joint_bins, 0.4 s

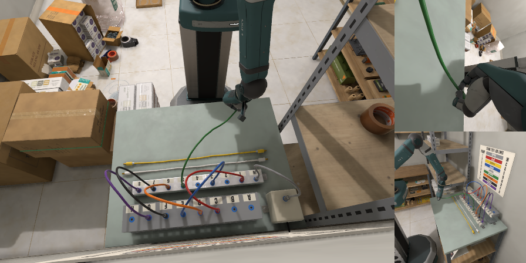R joints -17 45 111 47 139, 424 126 83, -2 41 -91, -59 -74 -32, 0, tips 17 36 106, 19 54 108, 7 45 62. Torso joints 707. Base. Camera 884 -10 827, -44 -3 -90, -1 100 -3

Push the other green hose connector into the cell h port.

167 94 171 41 80 1 128 131 126 129 125 126 128 128 128 128 128 128 128
